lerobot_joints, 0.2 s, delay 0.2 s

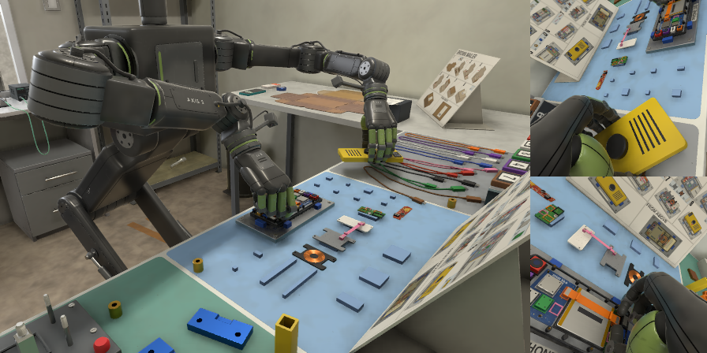R joints 94 42 -110 125 43 -83 106, 453 -152 21, 4 -1 -100, 97 -25 4, 5, tips 18 33 106, 18 61 108, 7 43 74, -10 40 66, -22 39 59. L joints 80 56 -83 90 103 -57 -30, 526 228 55, -2 -2 -100, -53 85 0, 68, tips 14 -8 124, 21 -90 125, 4 -90 125, -12 -91 121, -27 -85 109. Torso joints 328. Base. Camera 765 -709 388, -47 79 -40, 86 51 1
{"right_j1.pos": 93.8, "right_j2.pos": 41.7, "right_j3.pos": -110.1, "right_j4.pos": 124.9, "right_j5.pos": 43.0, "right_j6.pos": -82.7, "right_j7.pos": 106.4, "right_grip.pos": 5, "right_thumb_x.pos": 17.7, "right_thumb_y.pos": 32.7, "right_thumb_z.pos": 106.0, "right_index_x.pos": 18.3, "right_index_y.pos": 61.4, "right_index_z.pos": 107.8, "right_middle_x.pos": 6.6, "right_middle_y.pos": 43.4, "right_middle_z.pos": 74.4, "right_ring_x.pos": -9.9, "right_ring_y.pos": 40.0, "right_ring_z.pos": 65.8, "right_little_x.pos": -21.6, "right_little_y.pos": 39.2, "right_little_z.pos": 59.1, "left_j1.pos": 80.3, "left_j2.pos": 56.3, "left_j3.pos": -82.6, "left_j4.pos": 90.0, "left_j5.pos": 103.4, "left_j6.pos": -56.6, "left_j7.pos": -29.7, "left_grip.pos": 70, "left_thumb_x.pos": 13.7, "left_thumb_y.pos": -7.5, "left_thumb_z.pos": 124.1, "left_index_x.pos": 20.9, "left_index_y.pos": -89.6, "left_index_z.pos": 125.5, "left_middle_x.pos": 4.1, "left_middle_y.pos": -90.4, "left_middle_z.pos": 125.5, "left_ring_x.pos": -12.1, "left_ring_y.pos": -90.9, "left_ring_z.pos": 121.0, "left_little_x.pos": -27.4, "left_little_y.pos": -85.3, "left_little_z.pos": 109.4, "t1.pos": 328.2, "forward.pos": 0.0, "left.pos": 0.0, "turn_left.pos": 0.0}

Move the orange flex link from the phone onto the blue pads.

{"right_j1.pos": 93.6, "right_j2.pos": 41.7, "right_j3.pos": -110.0, "right_j4.pos": 124.8, "right_j5.pos": 42.9, "right_j6.pos": -82.6, "right_j7.pos": 106.3, "right_grip.pos": 0, "right_thumb_x.pos": 17.7, "right_thumb_y.pos": 36.7, "right_thumb_z.pos": 105.9, "right_index_x.pos": 18.4, "right_index_y.pos": 57.2, "right_index_z.pos": 107.4, "right_middle_x.pos": 6.6, "right_middle_y.pos": 43.5, "right_middle_z.pos": 73.7, "right_ring_x.pos": -9.9, "right_ring_y.pos": 40.3, "right_ring_z.pos": 65.1, "right_little_x.pos": -21.4, "right_little_y.pos": 39.2, "right_little_z.pos": 59.2, "left_j1.pos": 80.2, "left_j2.pos": 56.2, "left_j3.pos": -82.7, "left_j4.pos": 89.9, "left_j5.pos": 103.4, "left_j6.pos": -56.6, "left_j7.pos": -29.8, "left_grip.pos": 54, "left_thumb_x.pos": 19.5, "left_thumb_y.pos": -68.5, "left_thumb_z.pos": 100.1, "left_index_x.pos": 21.0, "left_index_y.pos": -51.1, "left_index_z.pos": 119.2, "left_middle_x.pos": 4.6, "left_middle_y.pos": -69.0, "left_middle_z.pos": 122.4, "left_ring_x.pos": -11.5, "left_ring_y.pos": -80.8, "left_ring_z.pos": 120.5, "left_little_x.pos": -27.4, "left_little_y.pos": -85.4, "left_little_z.pos": 109.4, "t1.pos": 327.7, "forward.pos": -0.1, "left.pos": 0.0, "turn_left.pos": 0.0}
